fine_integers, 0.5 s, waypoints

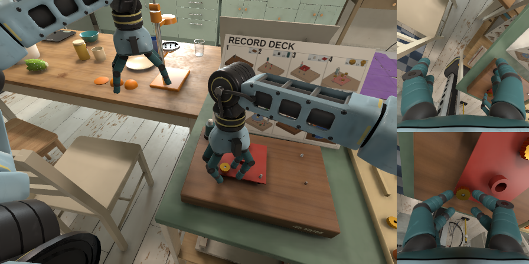R 392 94 84, -16 -13 -98, 63 -78 0, 32, tips 19 -24 131, 19 24 131, -19 24 131, -19 -24 131. L 468 379 214, -1 1 -100, 71 -70 -1, 112, tips 19 66 131, 19 -66 131, -19 -66 131, -19 66 131. Base. Camera 126 39 492, 62 31 -72, 45 -89 0
39222,9436,8353,28856,10143,-3024,3151,1868,-2377,13073,1857,2395,13123,-1857,2357,13089,-1857,-2358,13088,46817,37949,21439,-28932,-12066,46,11170,1859,6609,13105,1857,-6609,13103,-1857,-6613,13101,-1857,6610,13103,0,0,0

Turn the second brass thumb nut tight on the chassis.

39248,9451,8376,28860,10115,-3056,2148,1868,-1977,13073,1857,1895,13123,-1857,1857,13089,-1857,-1858,13088,46822,37965,21426,-28928,-12065,48,11170,1859,6608,13105,1857,-6615,13100,-1857,-6614,13101,-1857,6610,13103,2,-8,-1
